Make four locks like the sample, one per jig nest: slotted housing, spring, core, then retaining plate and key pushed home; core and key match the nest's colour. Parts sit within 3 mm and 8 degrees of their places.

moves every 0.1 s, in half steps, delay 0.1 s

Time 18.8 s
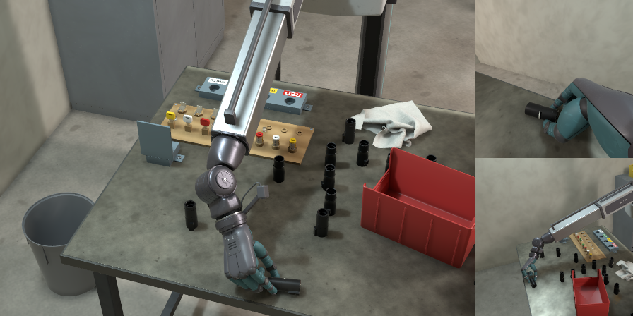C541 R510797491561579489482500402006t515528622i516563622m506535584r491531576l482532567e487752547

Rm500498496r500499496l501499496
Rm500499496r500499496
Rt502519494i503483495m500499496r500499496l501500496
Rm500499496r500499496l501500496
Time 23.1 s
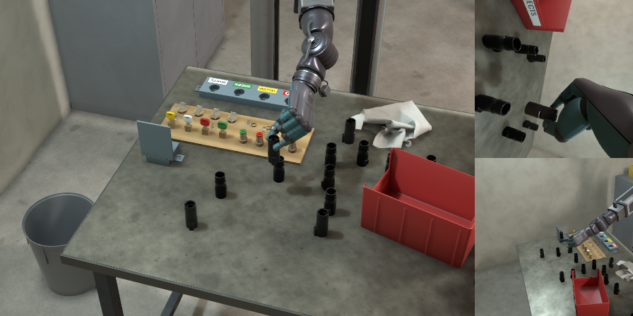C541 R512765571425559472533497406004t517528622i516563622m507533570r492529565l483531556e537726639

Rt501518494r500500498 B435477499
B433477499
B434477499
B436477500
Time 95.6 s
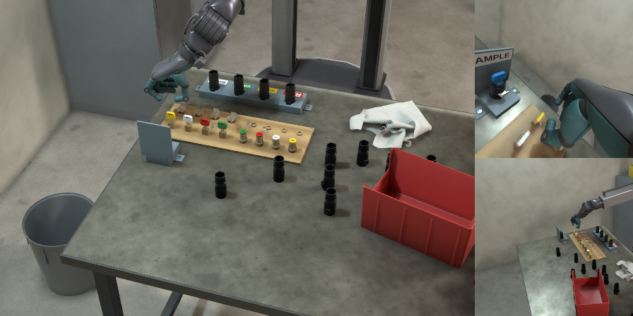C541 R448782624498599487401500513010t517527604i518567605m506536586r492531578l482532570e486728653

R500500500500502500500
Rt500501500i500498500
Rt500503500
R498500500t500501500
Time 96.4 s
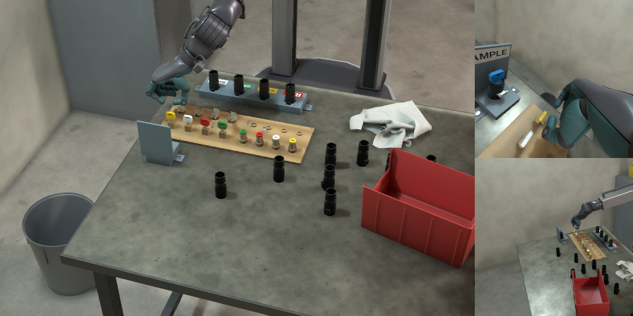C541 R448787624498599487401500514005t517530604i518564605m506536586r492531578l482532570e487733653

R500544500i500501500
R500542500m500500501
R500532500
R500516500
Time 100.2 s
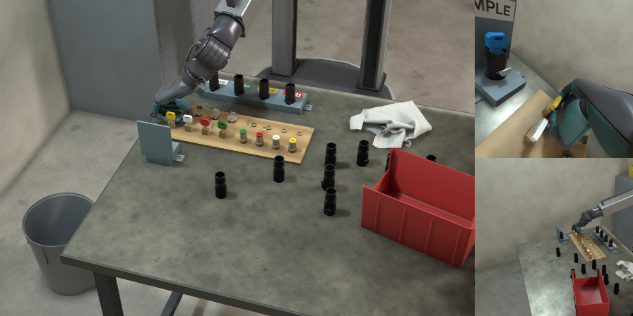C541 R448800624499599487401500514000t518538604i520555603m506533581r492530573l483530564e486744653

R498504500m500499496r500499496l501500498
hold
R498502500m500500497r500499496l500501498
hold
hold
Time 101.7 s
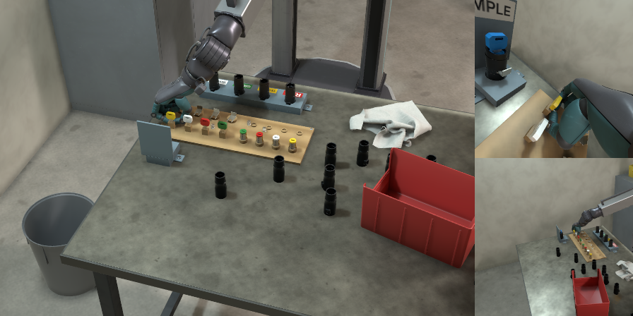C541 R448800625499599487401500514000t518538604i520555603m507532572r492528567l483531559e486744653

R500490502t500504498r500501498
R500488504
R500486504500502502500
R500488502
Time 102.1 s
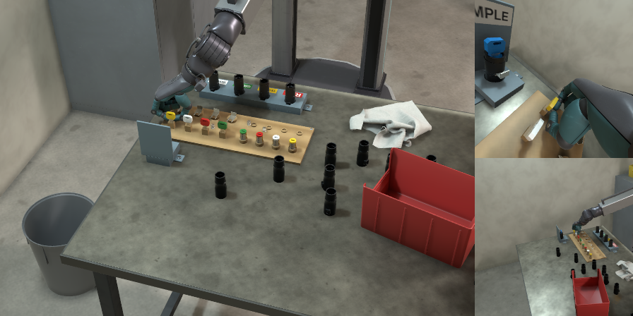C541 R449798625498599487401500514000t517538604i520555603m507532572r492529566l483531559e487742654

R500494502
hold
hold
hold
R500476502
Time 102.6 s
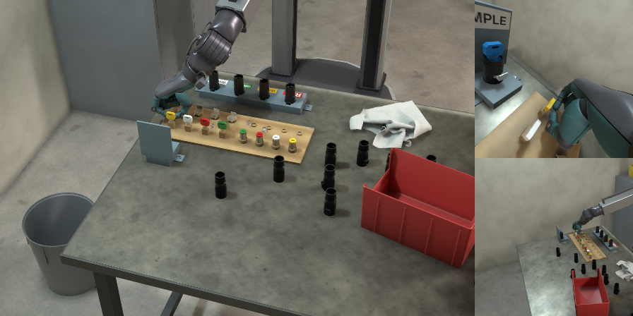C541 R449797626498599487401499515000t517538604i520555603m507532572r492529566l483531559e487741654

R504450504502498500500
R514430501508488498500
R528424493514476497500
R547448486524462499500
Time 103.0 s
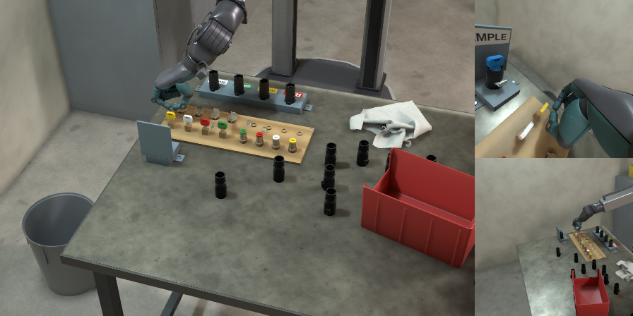C541 R451786626499600490400500509000t517538604i520555603m507532572r492529566l483531559e489729654

R563480479532450500500
R571496474534446502500
R573498474534444504500
R575498476534444508500
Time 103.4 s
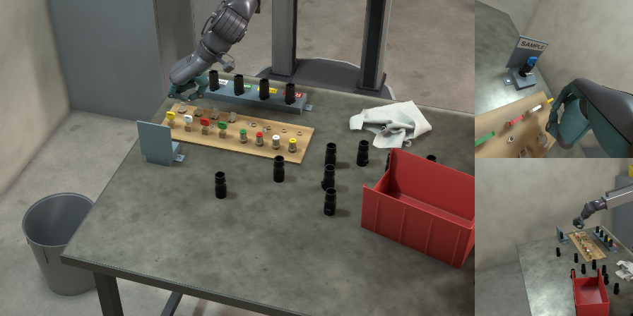C541 R465781622497599513404501473000t517538604i520555603m507532572r492529566l483531559e501726650

R575500476533444512500
R573500478531446514500
R575500480529444517500
R577504480527444521500
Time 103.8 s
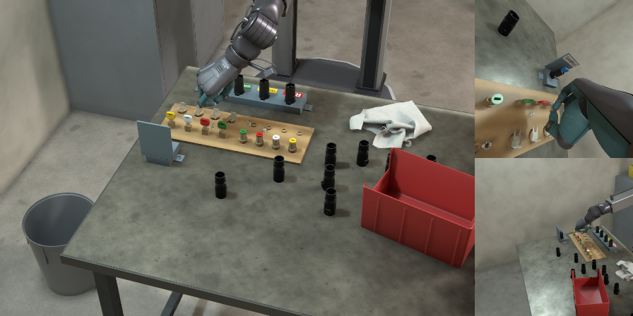C541 R480780618478592532423503436000t517538604i520555603m507532572r492529566l483531559e518727647

R575508482525444525500t501504498r499500498
R575512482521446527500
R575512484519446527500
R575514486518444529500
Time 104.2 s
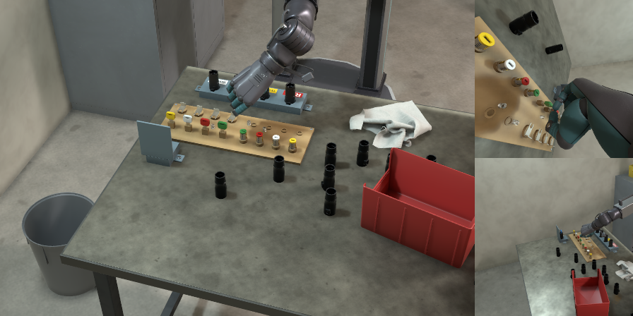C541 R496781614447579532455506411000t518538604i520555603m507532572r492529566l483531559e537733649

R575514486514444531500
R575514486510444534500
R571516488506446534500
R568522491502448532500
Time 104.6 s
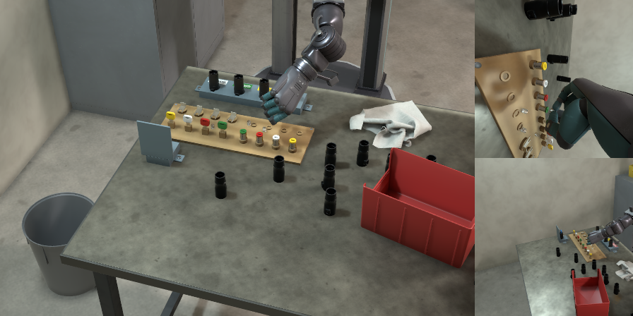C541 R511783611420560511493509401000t518538604i520555603m507532572r492529566l483531559e552742658

R558530491499454526500
R534538494499470516500
R510540497500488506500
R498540500
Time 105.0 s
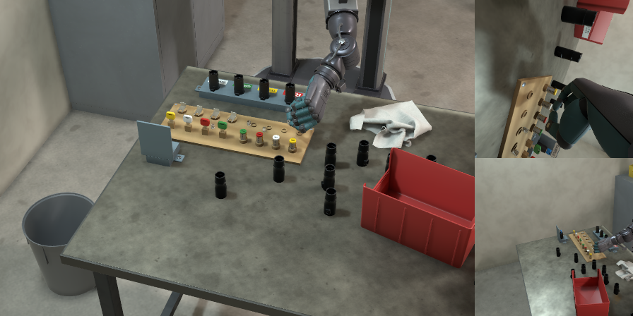C541 R521790608412545488519510402000t518538604i520555603m507532572r492529566l483531559e557753664

R498536500
R498522500
hold
hold
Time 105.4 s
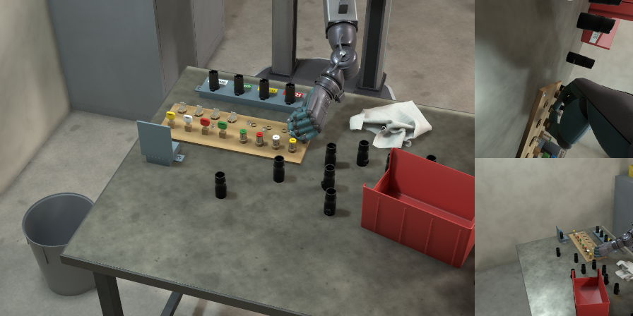C541 R522796608412545487519510402000t518538604i520555603m507532572r492529566l483531559e557757664

hold
hold
hold
R496500500
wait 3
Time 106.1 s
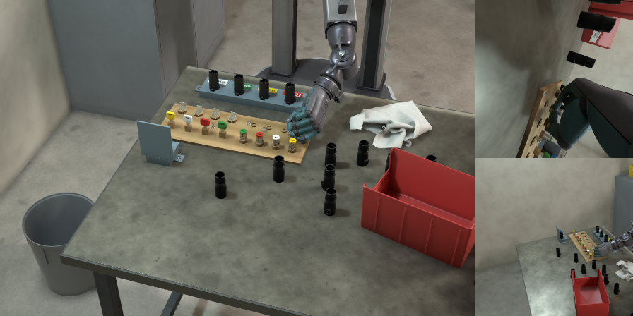C541 R521796608412545487519510402000t518538604i520555603m507532572r492529566l483531559e557757664

R498502498
R500504498
R500506498
R500506498t501505497i500497499
hold
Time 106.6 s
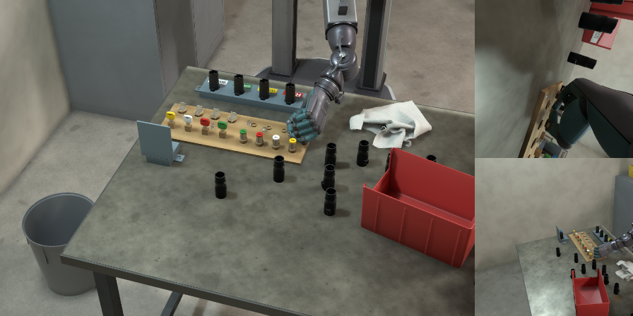C541 R521797608412545487519510402000t518538604i520555603m507532572r492529566l483531559e557758663

hold
hold
Rt500502498i500498499r500500499
Rt500500499i500500499r500500501l500501500
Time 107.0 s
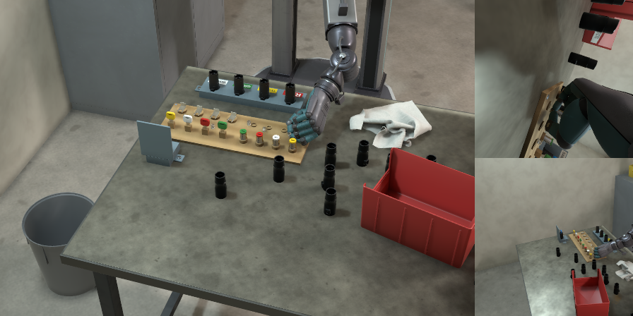C541 R521797608412545487519510402000t518538604i519555603m507532572r492529566l483531559e557758663

Rt500499500i500501500r499500500l499500500
Rr500500499l500499500
Rt500498501i500501501r500500499l501500500
Rt500497500i499504501m500501503r500500502l501500502
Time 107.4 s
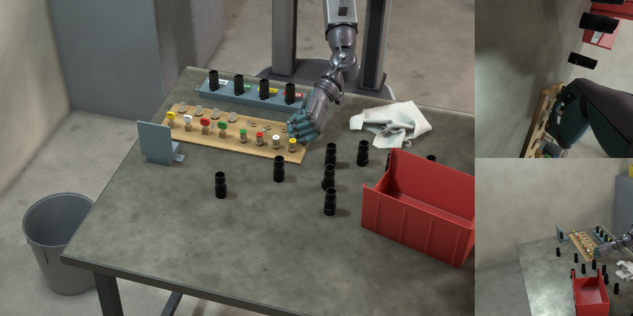C541 R521797608412545487519510402000t518537604i519556603m507532572r492529566l482531558e557758663

Rt500495500i499506501m500502507r500502505l500501504
Rm500501506r500501506l500500508
Rt500498500m500500507r500502505l500500504
Rm500501506l500500506
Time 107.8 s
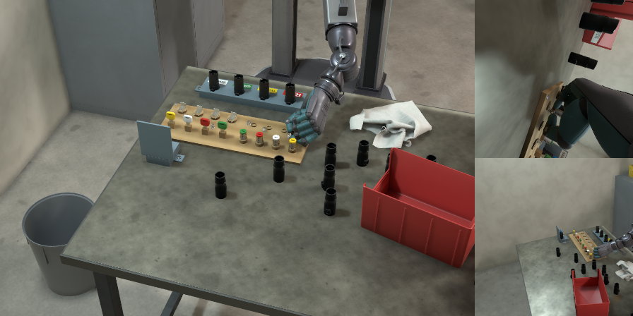C541 R521797608412545487519510402000t518533604i518562604m507533579r492530573l482531564e557758663

Rm500501505r499501503l500500505
hold
Rm500501503r500500502l500501502
Rr500500502l500501502
Rm500501502
R498490500m499502501l500501502
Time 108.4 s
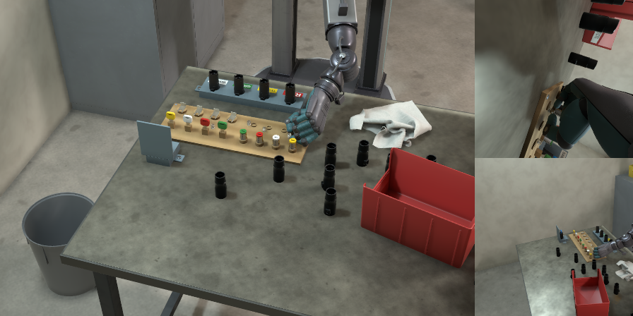C541 R521797608412545487519510402001t518533604i518562604m507535586r491531578l482532570e557758663

R498474500
R500462500499502490500
R500458500499506474500
R498464500500508462500
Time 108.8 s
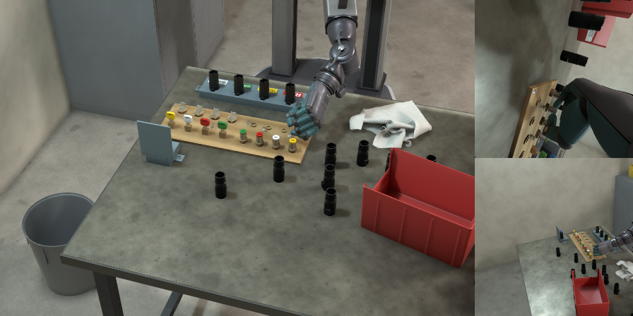C541 R522790608416553489518508402002t518533604i518562604m506536586r491532578l481532570e556750663

R498474500500510454500
R498480502499512450500
R498482502499512448500
R496484500499512448500
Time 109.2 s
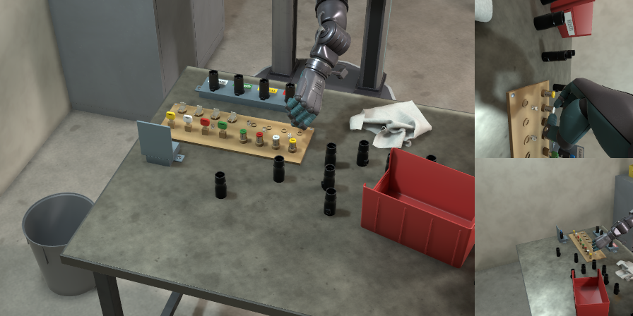C541 R523786609439579495512503401002t518533604i518562604m506536586r491532578l481532570e547737662

R496486500499512450500
R496486502500510454500
R496488502500508460500
R496492500501506472500
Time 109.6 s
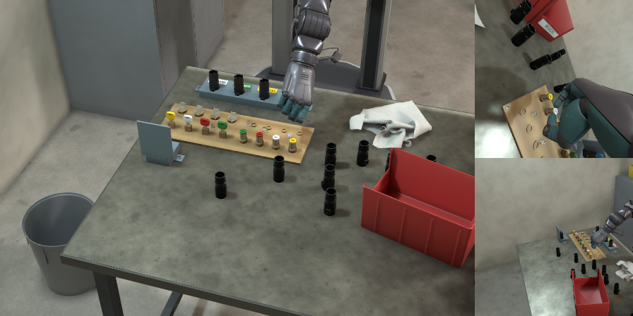C541 R524784609468595499505500400002t518533604i518562604m506536586r491532578l481532570e537730661

R498498500501504486500
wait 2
Ri500501500
Rt500497504i499505506
Rt500486513i497517514
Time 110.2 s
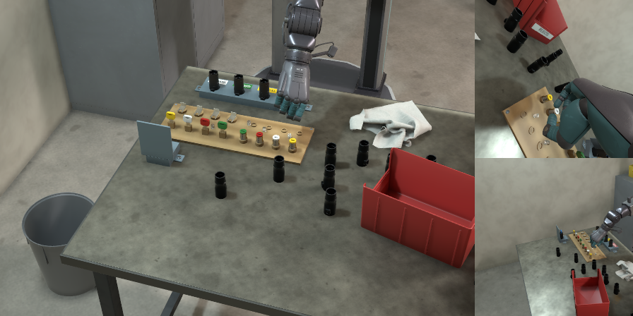C541 R524784609474596500503501400002t518533604i518563604m506537586r491532578l481532570e535729661

Rt501472517i497531515
Rt499467514i498532509
Rt500474506i500524500
Rt499482501
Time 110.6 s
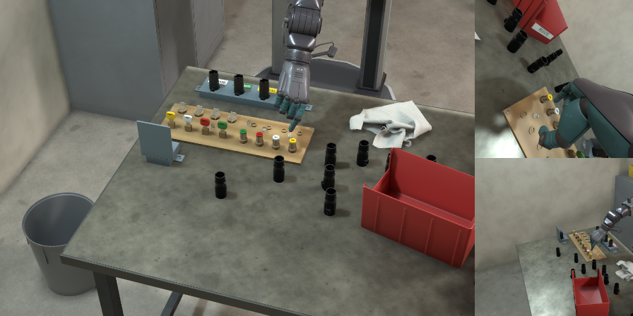C541 R524784609474596500503501400049t518502622i515596620m506537586r491532578l481532570e535729661

hold
Rt497495500
Rt498502500i500499501
Rt498507500i500495502
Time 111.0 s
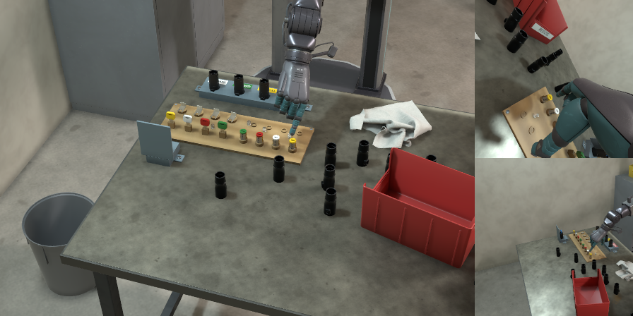C541 R524784609474596500503501400064t516490622i516603619m506537586r491532578l481532570e535729661

Rt500510500i500492502
Rt500511500i500491503
Rt500511500i500490502
Rt499511500
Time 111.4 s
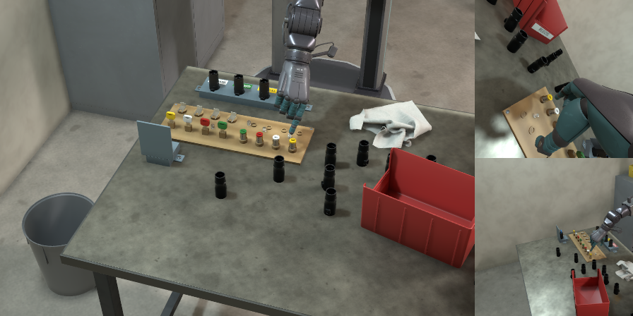C541 R524784609474596500503501400047t516503622i516593622m506537586r491532578l481532570e535729661

Rt499510499i499492501
Rt500508500i500492501
Rt500506500i499490501
Rt500505500i500489500
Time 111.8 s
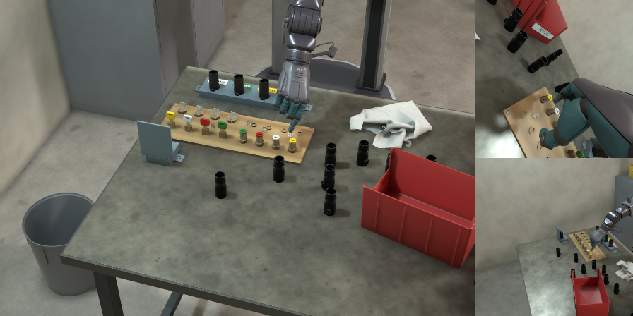C541 R524784609474596500503501400031t515514622i515583623m506537586r491532578l481532570e535729661

Rt500504500i500489500
Rt500505500i500491500
Rt500506500i500491500
Rt500507500i500495500
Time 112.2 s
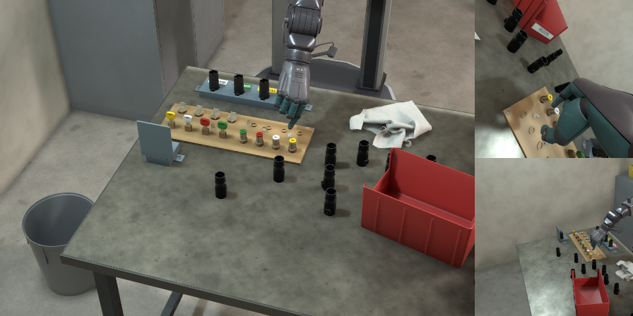C541 R524784609474596500503501400019t515520622i515570623m506537586r491532578l481532570e535729661

Rt500507500i500496500
Rt500503500
Rt500504500
Rt500503499i500496499l501500500
Rt501507498i501492499m501498497r500499497l501500498
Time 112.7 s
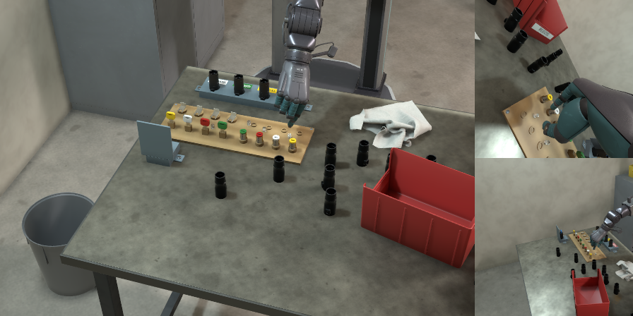C541 R524784609474596500503501400010t515526622i515566623m506537586r491532578l481532570e535729661

Rt500502500i500501500m501500500r500499500l501500500
Rt500502499i500501500r500500499
Rt499499501i499504501m500501502r500500501
hold
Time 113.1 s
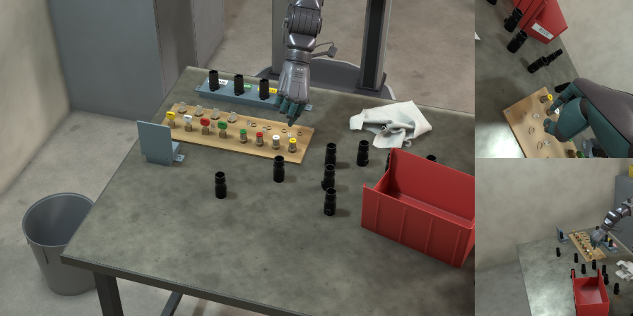C541 R524784609474596500503501400005t515530621i516564622m507536586r491531578l482532570e535729661

Rt500499501
R498504500500506500500
R498510498498516500500
R500516498500524500500
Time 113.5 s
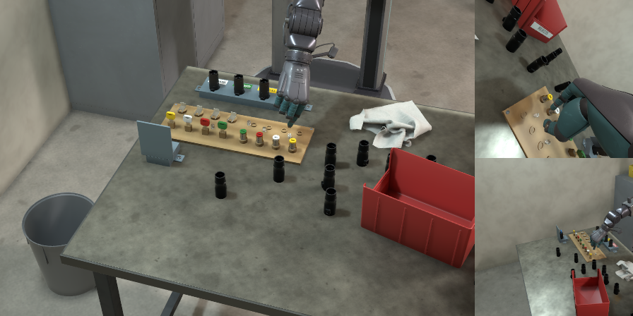C541 R524785609474596501498500400007t515529622i515566623m507536587r491531578l482532570e536730661

R500518498500528500500
R500520498500528500500
R500518498500528500500
R498514498500524500500
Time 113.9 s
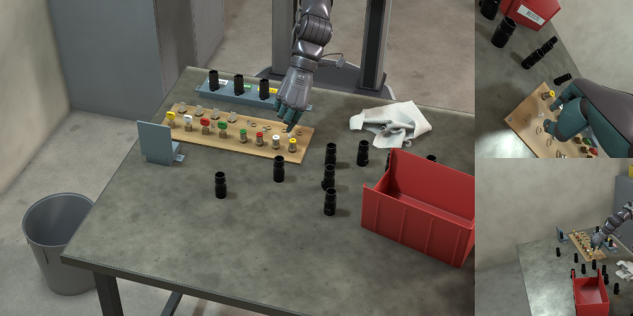C541 R524789609475597506477500403007t515529622i515566623m507536587r491531578l482532570e541734658

R498510498500516500500
R498506500500508500500
hold
hold
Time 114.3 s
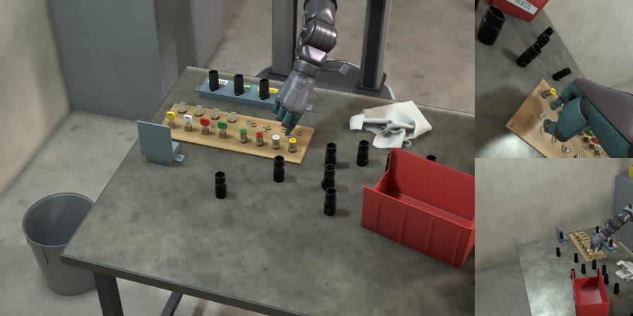C541 R524791609475597508469500405007t515529622i515566623m507536587r491531578l482532570e542735656

R500500500
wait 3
R500500500
hold
hold
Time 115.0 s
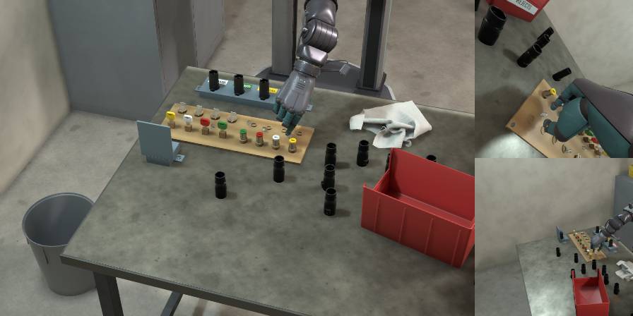C541 R524791609475596508469500405007t515529622i515566623m507536587r491531578l482532570e543735656

hold
R498510500
R498520500
R498522500
R498518500
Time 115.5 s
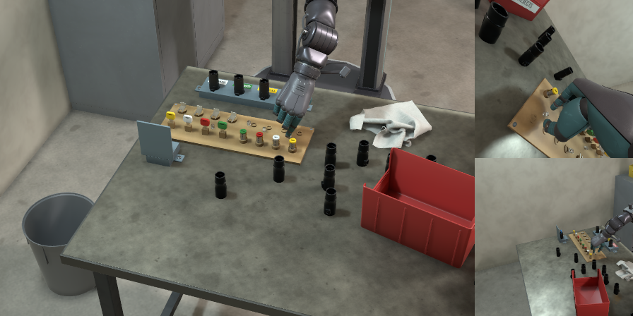C541 R524793609475596508469500405007t515529622i515566623m507536587r491531578l482532570e543738656

R498510500
hold
hold
Rt500503500i500498500
Rt500506500i501495499
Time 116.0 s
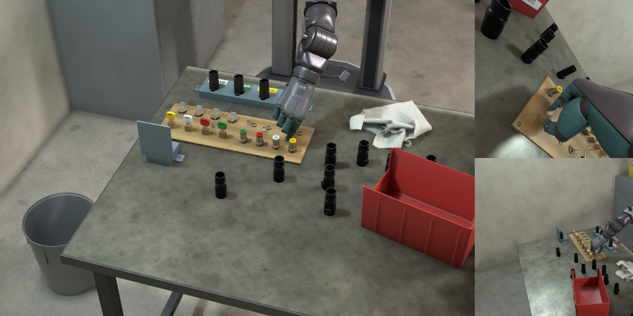C541 R524795609475597508469500405007t515529622i515565623m507536587r491531578l482532570e543739656

hold
Rt500505500
Rt500504500i500502501
Rt500504500i499504501
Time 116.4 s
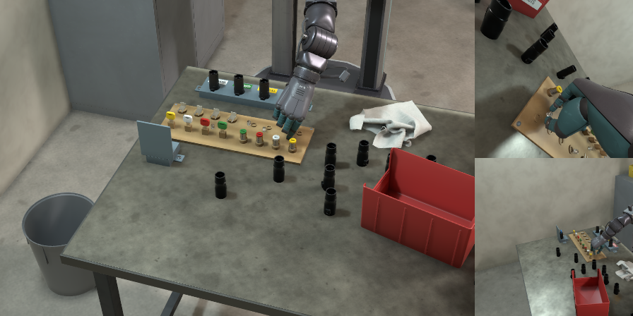C541 R524795609475596508469500405000t515536622i516561622m507537587r491531578l482532570e543739656

Rt500504500i499503501
Rt500505500i500498500
Rt500505500i501496500
Rt500505499i501495499
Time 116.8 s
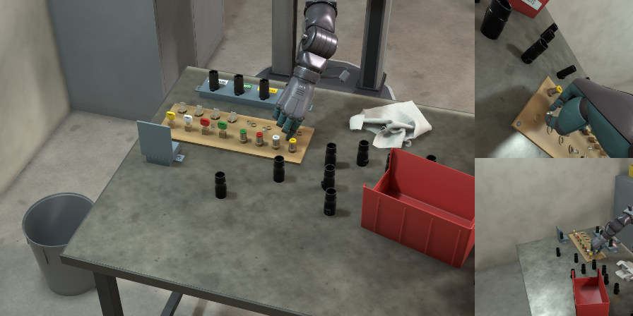C541 R524795609475596508469500405000t515539623i516562622m507537587r491531578l482532570e543739656

Rt500505499i501495499
Rt500504498i500498499
Rt500508497i500495499m500498496r500499497l501500498
Rr500499496l501499496
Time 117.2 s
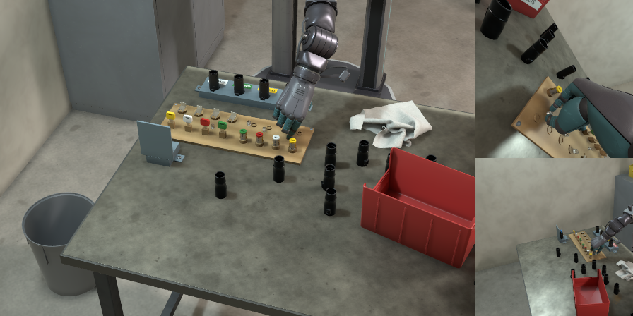C541 R524795609475596508469500405000t515540622i516561622m506537587r491531578l482532570e543739656

Rt500506498i500496500m500498496r500499496
Rm500498496r500499496l501500497
Rm500498496r500499496l501500498
Rm500498496l501500498
hold
R498498500t500505498m500498496r500500497
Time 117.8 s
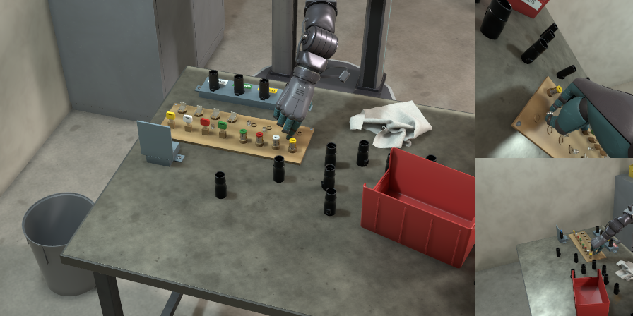C541 R524795609475596508469500405000t515540622i516560622m506536583r492529572l483531564e543739656

R498484500
R498468504
R501464520i500498499m501499497
R502468540r500500499
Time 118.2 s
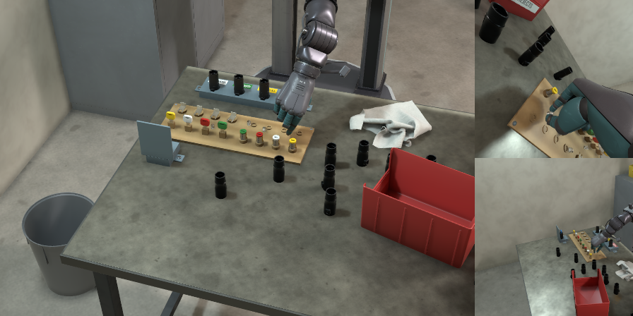C541 R524790611475596508469500405000t515540622i516561622m506535581r492529571l483531563e543734658

R501466560t500504499m500499498l500500501
R502458574m500499499r500501500l500500502
R502454580i500497500
R502456580
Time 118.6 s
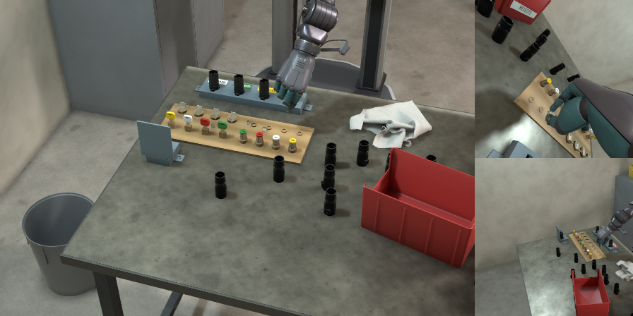C541 R525781626475597508469500405000t515540622i516561622m506535581r492530572l482531564e544727674

R502468580m500499500l501501501
R502482578r499500500
R501502556
R500518530
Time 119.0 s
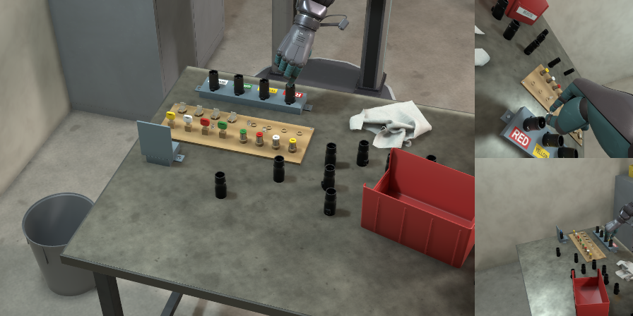C541 R525777641475597507470499405000t515540622i516561622m506534581r492530572l482531565e544723689

R499518510
hold
hold
hold
hold
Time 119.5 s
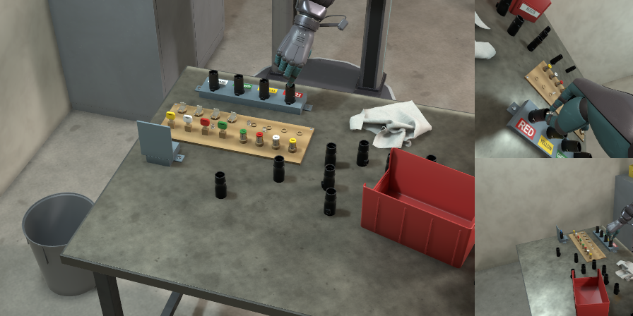C541 R525779643475597508469500405000t515540622i516561622m506534581r491530572l482531565e545724690

Rt500503499i500499500
Rt500501500l500500501
Rt500499500i500501500l501500500
Rl501500500
Ri500501500l501500500
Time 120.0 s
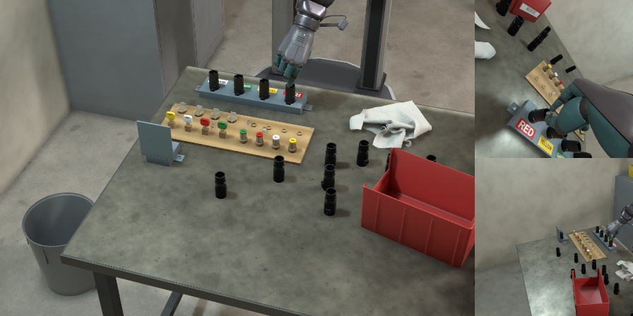C541 R525779643475597508469500405000t516538623i516561622m506534581r491530572l482531565e545724690

Rt500499499i500502500
Rt500497500i500503501
Rt500494500m500501503r500500502l500501502
Rr500501503
